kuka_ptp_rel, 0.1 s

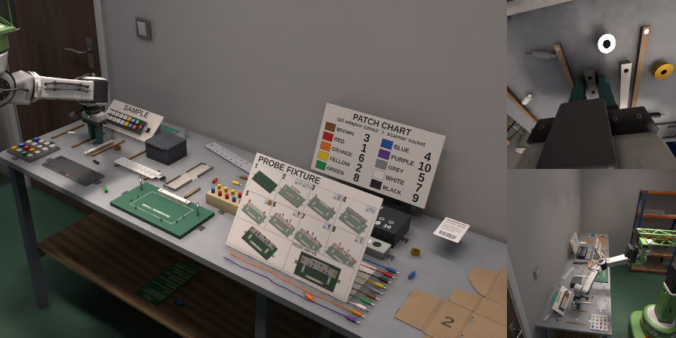R joints 7 71 -104 73 75 -72 70, 876 255 14, 0 0 -100, 1 -100 0, 26. Torso joints 476. Base. Camera -488 -1485 1079, 72 50 -49, 58 -81 3

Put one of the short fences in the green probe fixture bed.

GRIP(6.7)
